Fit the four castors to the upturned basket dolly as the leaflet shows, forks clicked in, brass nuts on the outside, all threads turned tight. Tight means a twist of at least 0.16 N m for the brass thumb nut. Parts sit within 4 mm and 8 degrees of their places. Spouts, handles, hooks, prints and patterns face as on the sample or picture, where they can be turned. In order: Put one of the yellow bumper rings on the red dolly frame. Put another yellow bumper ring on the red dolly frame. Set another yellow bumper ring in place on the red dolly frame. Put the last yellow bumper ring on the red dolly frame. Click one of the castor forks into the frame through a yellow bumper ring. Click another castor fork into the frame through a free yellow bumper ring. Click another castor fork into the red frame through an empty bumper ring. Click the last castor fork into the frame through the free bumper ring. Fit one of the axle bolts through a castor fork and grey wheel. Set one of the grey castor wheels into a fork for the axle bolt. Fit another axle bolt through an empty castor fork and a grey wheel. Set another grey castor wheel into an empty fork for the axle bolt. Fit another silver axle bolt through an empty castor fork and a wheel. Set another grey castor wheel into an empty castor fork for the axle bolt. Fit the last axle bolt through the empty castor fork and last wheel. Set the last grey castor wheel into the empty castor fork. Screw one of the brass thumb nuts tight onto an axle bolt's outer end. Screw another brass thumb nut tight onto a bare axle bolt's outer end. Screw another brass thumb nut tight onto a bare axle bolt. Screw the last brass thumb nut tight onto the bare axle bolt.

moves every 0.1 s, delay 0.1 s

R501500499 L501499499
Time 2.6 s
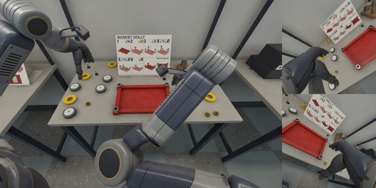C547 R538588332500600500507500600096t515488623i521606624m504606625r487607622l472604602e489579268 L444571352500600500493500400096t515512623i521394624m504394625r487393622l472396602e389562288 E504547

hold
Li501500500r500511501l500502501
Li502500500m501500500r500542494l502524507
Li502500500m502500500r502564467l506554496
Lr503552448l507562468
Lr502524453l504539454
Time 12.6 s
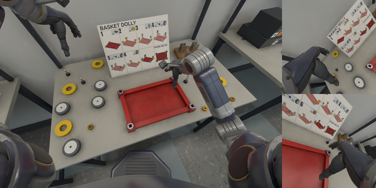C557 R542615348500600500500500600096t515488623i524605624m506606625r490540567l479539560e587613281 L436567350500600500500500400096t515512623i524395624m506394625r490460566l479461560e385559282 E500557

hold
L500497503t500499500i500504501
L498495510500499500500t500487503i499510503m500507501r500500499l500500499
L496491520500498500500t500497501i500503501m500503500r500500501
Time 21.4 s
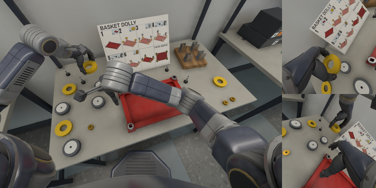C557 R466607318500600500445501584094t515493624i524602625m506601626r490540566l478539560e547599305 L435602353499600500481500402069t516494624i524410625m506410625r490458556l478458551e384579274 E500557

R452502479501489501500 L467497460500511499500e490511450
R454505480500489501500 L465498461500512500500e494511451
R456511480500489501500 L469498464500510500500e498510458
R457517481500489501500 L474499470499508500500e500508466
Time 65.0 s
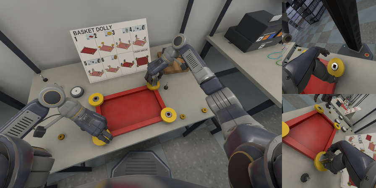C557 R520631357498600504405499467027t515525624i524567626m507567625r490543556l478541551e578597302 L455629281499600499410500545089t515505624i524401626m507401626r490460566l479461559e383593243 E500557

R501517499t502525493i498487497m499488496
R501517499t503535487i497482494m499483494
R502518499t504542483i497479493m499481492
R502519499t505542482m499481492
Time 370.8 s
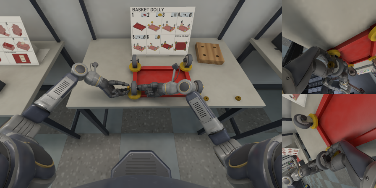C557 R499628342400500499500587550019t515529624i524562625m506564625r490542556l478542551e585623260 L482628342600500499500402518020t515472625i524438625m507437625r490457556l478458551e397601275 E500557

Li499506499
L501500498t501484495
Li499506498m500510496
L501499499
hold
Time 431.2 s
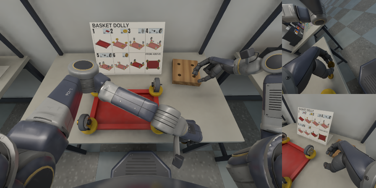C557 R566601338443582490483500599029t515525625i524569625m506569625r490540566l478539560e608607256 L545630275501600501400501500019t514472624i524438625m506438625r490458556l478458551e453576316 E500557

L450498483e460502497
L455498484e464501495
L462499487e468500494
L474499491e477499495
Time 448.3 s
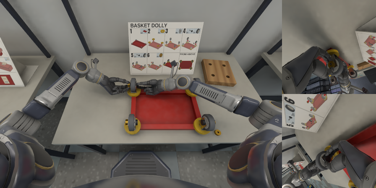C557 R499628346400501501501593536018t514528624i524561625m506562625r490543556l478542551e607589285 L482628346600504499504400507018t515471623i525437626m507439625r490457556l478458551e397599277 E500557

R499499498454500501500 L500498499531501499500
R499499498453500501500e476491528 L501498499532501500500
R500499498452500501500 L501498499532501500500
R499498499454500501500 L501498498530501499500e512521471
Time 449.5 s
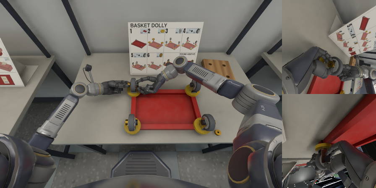C557 R499628346400500501500592460023t513526624i524563625m506565625r490543556l478542551e598587296 L482628346600504500502429429019t514471623i524437626m507437625r490457556l478458551e403615253 E500557

R500499499552500499500t500501500
R500499499549500500500t502504501i500497500m501496500r500497510l501497509e513519469
R500498499540501500500i500496500
R499498499528501500500t502505500i500495500m500495500 L499498499
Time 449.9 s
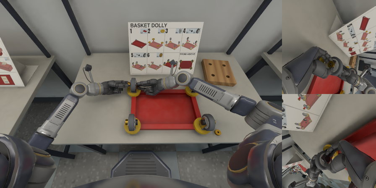C557 R499628346400500500500593536024t513526624i524564625m506566625r490542557l478541553e606593283 L482628346600504500502429429019t514471623i524437626m507438625r490457556l478458551e403615254 E500557

R499499499505501500500t501502500i500499500m500499500
R499499499482500500500t500508498i499496499m500497499l500501499 Lt505486497i498513496
R499500500464500500500t501514496i498493497m500494497r500500497l501500497e494480527
R499500499454500501500t502518494i498491497m500492496
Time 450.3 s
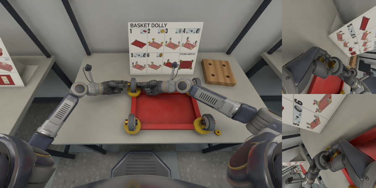C557 R499628346400500501501589546021t515527625i524563626m506564626r490540566l479539560e607595280 L482628346600504500502429429019t514471623i524437626m506438625r490457556l478458551e403615254 E500557

R500499498449500501500t503517495i499493498r500500497l501500497e483482533
R500499498448500501500t503518495i499492498m499491497r500500497l501500497
R500499499449500500500
R499499498451499501500t504517495r500500497l500500498
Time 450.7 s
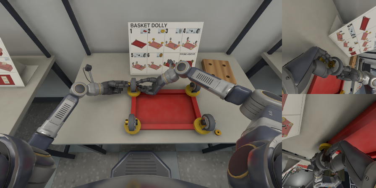C557 R499628346400500502500597474018t513529624i524561625m507563625r490540562l479539556e600587294 L482628346600504499502429430019t516471624i524436626m506438625r490457556l478458551e403615253 E500557

R499498498460499501500r500501497l500500498e470499521
R499498498470500501500
R499498498484500501500m500490496r500501498l500501498
hold
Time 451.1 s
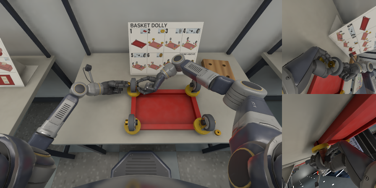C557 R499628346400501501500564423018t513529624i524561626m506564625r490541559l479539553e589587302 L482628346600504499502429430019t515471624i524436626m506438625r490457556l478458551e403615253 E500557

Rr500501498
hold
Rl500501499
Rr499501499
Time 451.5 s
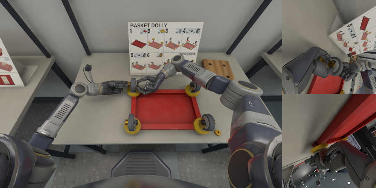C557 R499628346400500501500561421018t514529624i524561626m507563625r490542557l479540552e587587303 L482628346600504499502429430019t516471624i524436626m506438625r490457556l478458551e403615253 E500557

Lt502486496
hold
hold
L501499499501500498500
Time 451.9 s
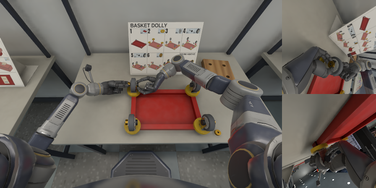C557 R499628346400500501500561421018t514529624i524561626m507563625r490542556l478541551e587587303 L482628346600504500502429430019t515471624i524436626m506438625r490457556l478458551e403615253 E500557

R499498499501500501500 L502499499499500497500t503489497i499510497m500505498
R499498499511500501500 L501499499489500498500t501496499i500503499m500502499
R499498499523500500500 L501499499477500499500t500501500i500499500m500499500
R499499499536500500500e525496486 L501499498464500500500t501502500i499498500m500498500e481472539
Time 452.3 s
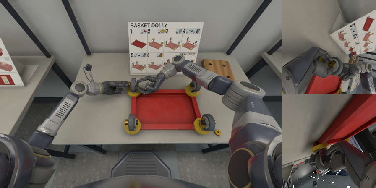C557 R499628346400500500499569428018t516529624i524562626m506563625r490542556l478541551e589587302 L483628346600501500500422438020t514471624i524436626m507437625r490457556l478458551e403615255 E500557

R499500500547500500500 L501500498454501500500t501504500i499497500m500497500
R499500500552500500500 L501501499449500500500t501503500i500497500e494466552
R499499500552501500500 L500500499448500501500
R499499499552501500500e519514469 L500500499448500501500t500499500i500498500m500499500
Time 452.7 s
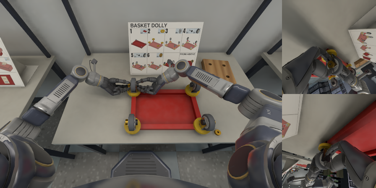C557 R499628346400500500500599489018t516529624i524562626m506562625r490542556l478541551e601587293 L483628346600500500500400503027t514475624i524433626m507434626r490457556l478458551e397602273 E500557

R499499499550500500500 L500500500451500500500t501496501i500504500m500503500r500503510l501503509
R499498499542500500500t500517495i498491497m499492497r500501500l500501500 L499500499460500500500
R499498498529501500500 L499499499472500500500t501499500i500503499m500502499
R498499498505501500500e501501499 L500499499495500500500t501493498i499504499m500504499r500500501l500499501e502496506
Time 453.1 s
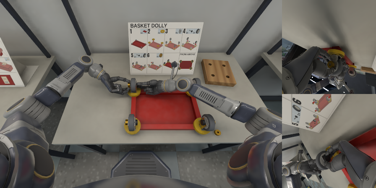C557 R499628346400500500500585553018t516529624i524562626m506562625r490543556l478541551e606595280 L483628346600501499501423564023t514473625i524435626m507435626r490460565l479461559e404594290 E500557

R499499498482500500500 L500500498518500500500t502487496i499505498m499505497r500500497l501500497
R499500498464499500500 L499500498536500500500t501489497i499504499m499505498l501500497
R499500499453500500500e488480532 L499500498547500500500r500500497l501500497
R499499498449500500500 L499500499552500500500t499487497i500505499m500504499r500500497l501500497e485520458
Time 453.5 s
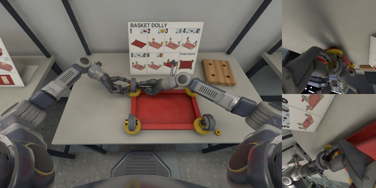C557 R499628346400500501500597523018t514529624i523561625m505563625r490543556l478542551e606592283 L483628346600501500501407536021t516472624i523436625m506437625r490460563l479461557e401595286 E500557

R499499498449500501500 L499499499553501500500t499486496i500506498m500505498
R499499498449499501500 L499499498553501500500t499484495i499507498m500506498r500500497l500500498e502531451
R499498498451499501500 L500499499551500500500t498485495r500499497l500500498
R499498498459500501500 L500499499542499500500t498484495i499509498m500508498
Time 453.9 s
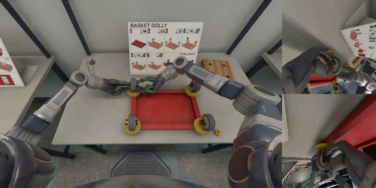C557 R498628346400501501500586448018t514529624i523561625m505563625r490543556l478542551e597586297 L483628346600500499500408461020t516471624i524436625m506436625r490460560l479461554e397606267 E500557

R499498498472500501500e477501514 L499499499529499500500t499488497i499507498m500506498e516521473
R499499499495500501500 L499499499506500500500t500496499i500503499m500502499r500500501
R499499499518500501500 L500499498483500500500t501501500i500499500m500500499r500501501l500500501
R499499499536500500500e525498484 L500499498464500500500t501502500i500498500m500498499
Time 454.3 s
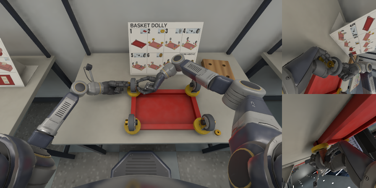C557 R498628346400500500500569428018t514529624i523562625m505563625r490543556l478542551e589586302 L483628346600501499500422438021t515471624i524435625m506435625r491459559l479461553e402614255 E500557

R499500499547500500500 L500500499453500500500t501502500i500497500
R499500499552500500500t499517495e529505473 L500500499449500500500m500499500e493466552
R499499499553500500500 L500500499449500501500
R499499499553500500500e520514469 L499499500449500501500
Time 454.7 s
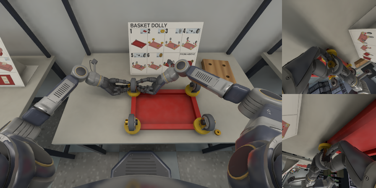C557 R498628346400500500500599488018t515529624i523562625m505562625r490543556l478542551e600587294 L483628346600500499500400503026t516474624i524432625m506434625r491460559l479461554e397602273 E500557

R499498499551500500500 L500499500451500500500t499500500i500504500m500503500r499500507l500500506
R499498498543500500500 L500499499459500500500t500496500i500502500m500501500
R499498498530500500500 L500500498472500500500t500490498i499505499m500504499r500499503l500499503
R499499498507500500500e500503497 L499500499496500500500t501483496i499506498m500506498r500499497l501499498e502496505
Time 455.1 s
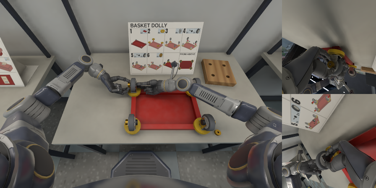C557 R498628346400500500500586552018t514529624i523562625m505562625r490543556l478542551e607595280 L483628346600501499501423564023t515473624i524435625m506435625r490460565l479461559e404594290 E500557

R499499498484500500500 L499500499519500500500i499507498m500508497r500500497
R499499498465500500500 L499500498536500500500t502485496i499508498m500508497r500500497l501499498
R499500498454500500500e488480531 L499500498546500500500t501485496m500508497r500500497l500500498e481515464
R499500498449500500500 L499500498551500500500t501484495l500500498
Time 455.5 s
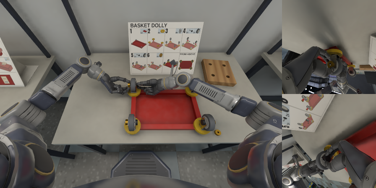C557 R499628346400500501500597523018t512529624i523561625m505563625r490543556l478542551e606592284 L483628346600501499501407536020t516471624i524436625m506436625r490460562l479460556e401595286 E500557

R499499498448500501500 L499499499553500500500t500484495r500500497l500500498e492526454
R499498498449499501500 L499499499553500500500
R499498498451499501500e468496528 L499499499550500500500t499484495r500499497l500499498e512534452
R499498498459500501500 L499498499542500500500
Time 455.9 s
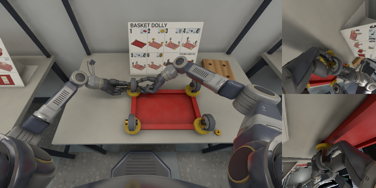C557 R498628346400501501500585448018t512529624i523561625m506563625r490543556l478542551e597586297 L483628346600500499500408461019t517470624i524436625m506436625r490460559l479460554e397606266 E500557

R499498498472500501500 L500498499529500500500t499488497i499505498m500505498r500499499
R499498498496500501500 L500499499506500500500t500496499i500502499m500502499r500500501l500500501
R499498498518500501500 L499500498482500500500t501501500i500499500m500499500r500501501e488484518
R499499498536500501500 L499500498464500500500t501503500i500498500m500499500r500501501
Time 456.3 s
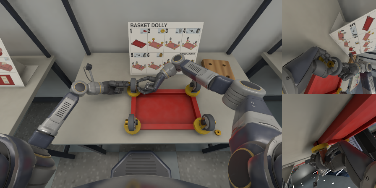C557 R498628346400500500500569428018t513529624i523562625m505563625r490543556l478542551e589586302 L483628346600500499500422438021t515471624i524435625m506435625r490459558l478459553e403615255 E500557

R499499499547500500500 L500500499454500500500m500499500e484466548
R499499499552500500500 L500500499449500501500
R499499499553500500500 L500499500448500501500
R499499499553500500500e519517467 L500499499449500500500e513476546
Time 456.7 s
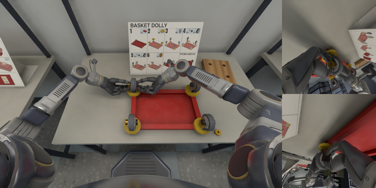C557 R499628346400500500500599488018t514529624i523562625m505563625r490543556l478542551e600588293 L483628346600501499501400503025t516474624i524433625m506434625r490460558l478459553e397602273 E500557

R499498498551500500500 L500500499451500500500t499500500i500503500m500503500r500500508l501502506
R499498498543500500500 L500500499460500501500t499497500i500501500m500501500r500500507
R499498498530500500500e502517479 L500499499472500500500t500491499i499502500m500504499r500499504l501501503
R499499498506500500500 L499499499495500500500t501485496i499505498m500506497r500499498l500499498
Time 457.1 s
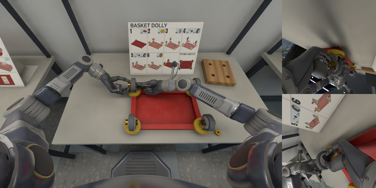C557 R498628346400500500500585552018t514529624i523562625m505563625r490543556l478542551e606597279 L483628346600501499501423564023t515473624i524434625m506435625r490460565l479461559e403594290 E500557

R499499498483500500500 L499500498518500500500t501484496i499508498m500508497l501500497e489501489
R499500498465500500500 L499501498536500500500i499509497m500508497r500500497l501500497
R499500498454500500500 L499501498547500500500t501485496i499509498m500507498r499500497l501499498
R499499498450500500500e483482534 L499500499552500500500t501484495m500505498l500500498e485521457
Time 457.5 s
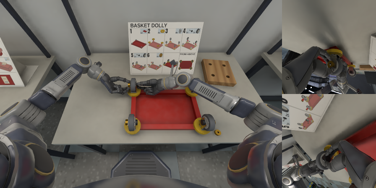C557 R499628346400500501500597522018t512529624i523561625m505563625r490543556l478542551e606593283 L483628346600501499501407536019t515471624i523436625m506438624r491459561l479461555e401595286 E500557

R499499498449499501500 L499499499553500500500i499507498r500500497l500500498
R499499498449499501500e471491531 L499499499553500500500e502531452
R499498498451500501500 L499499499551500500500i499508498r500499497l500499498
R499497498459500501500t504517495 L499498499542500500500
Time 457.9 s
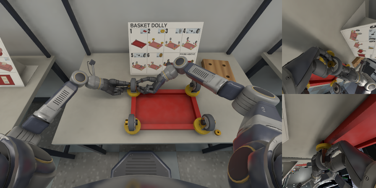C557 R498628346400500501500586448018t512529624i523561625m506563625r490543556l478542551e597587296 L483628346600500499500408461019t516470624i524435625m506437625r490460558l479460553e397606266 E500557

R499498498470499501500 L499498499531500500500e517522472
R499498498484500501500 L499499499517499500500
L499499499506499500500t500486496m500507498r500499499l500499499
hold
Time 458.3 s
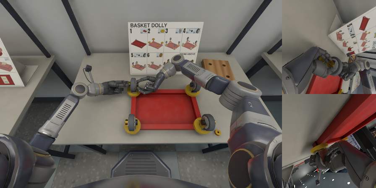C557 R499628346400500501500560420018t512529624i524561625m506564625r490543556l478542551e587588303 L483628346600500499500429429019t516470624i524435625m506436625r490459557l478459552e404616253 E500557

hold
hold
hold
hold
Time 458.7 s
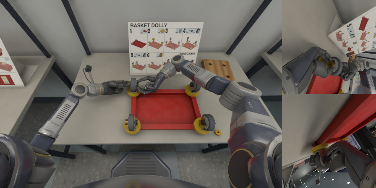C557 R498628346400500501499561421018t513529624i524562625m506564625r490543556l478542551e587588302 L483628346600501500500429429019t515470624i524435625m506436625r490458556l478459551e404616253 E500557

R499498499500499500500 L500499499
R500499499502499500500 L500499499498500500500t501489497i499507498m500505498r500499500
R500499499511500500500e508496497 L500499499489500500500t500496499i500502499m500502499
R500499499523500500500 L500499498477500500500t500501500i500499500m500499500r500501500
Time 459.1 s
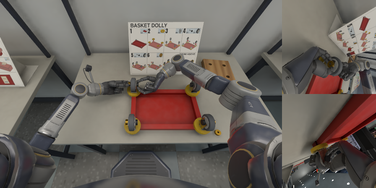C557 R499628346400500500500563422018t514530624i523562625m505563625r490543556l478542551e587588303 L483628346600501500500427432020t515470624i524435625m506436625r490457556l478459551e404616253 E500557

R500499499537500500500 L500500498464500500500t501502500i500497500m500498500r500501500
R500500499546500500500e530501477 L500501499454500500500t501502500m500498500e485467547
R500500499550500500500 L500500499449500500500i500498500
R500499499552500500500 L500499499448500500500i500499500
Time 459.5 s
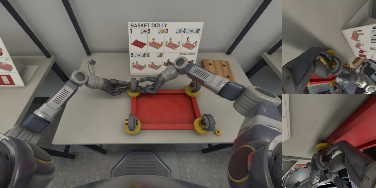C557 R499628346400500500500595470018t515529624i523562625m505563625r490543556l478542551e597587296 L483628346600500500500401483025t515473624i524432625m506434625r490458556l478459551e397606268 E500557

R500499499552500500500e519515469 L500500499449500500500t501500500i500501500e512475547
R499499499549500500500 L500500499451500500500t501497500i500504500m500503500r500502510l501502509
R499499499540501500500t499516495 L500499500459500500500t501500500i500505500
R499499499528501500500 L501499499472500500500t501496499i499501499m500502499r500501508l500502507
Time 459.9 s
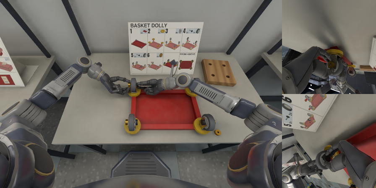C557 R499628346400500499500593536018t515529624i523562625m505563625r490543556l478542551e606594282 L483628346600500500500412548025t515473624i524433625m506434625r490459558l478459553e401595287 E500557

R499499499505500500500e500502498 L500500499496500500500t501491498i499502499m500504498r500499500l500499500
R500499498482500500500e499487515 L500500498518500500500t501486496i499504498m500506497r500500497l500500497e490501489
R500500499464500500500 L500500498536500500500t500490498i500504499m500505498
R499500499453500500500e488480533 L499500498547500500500r500500497l501500498
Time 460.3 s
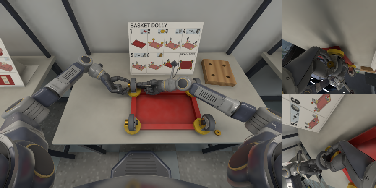C557 R499628346400500500500592540018t513529624i523562625m505563625r490543556l478542551e606595280 L483628346600500500500415552020t516471624i523435624m506435625r491460563l479460557e403594289 E500557

R500500498449500500500 L499500498551500500500t499489497i500504499m499506498r500500497l501499498
R500499498449500501500e477486533 L500500499553500500500t499487496l501499498e492525455
R500499498449500501500t503517495m500490496 L500499499553500500500t499485496i499505499m500507498r500500497l500500498
R500498498451500500500 L500499498551500501500l500500498
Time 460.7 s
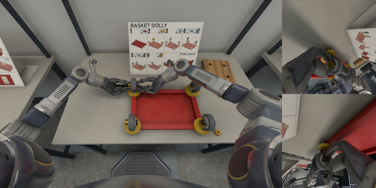C557 R499628346400500501500594465018t512529624i523561625m505563625r490543556l478542551e600588294 L483628346600500500500402479020t516471624i524436624m506436625r491460560l479460555e397603272 E500557

R500498498459499501500 L500499498542500501500t499485496i499506499m500508498r500499497l500500498
R500498498472499501500 L500499499529500501500t499489497i499505499m500506498e516520473
R500498499496500501500 L500499499506499500500t500497499i500502499m500503499r500500501l500500501
R500499499518500500500e514496493 L500500499483499500500t500501500i500499500m500500499
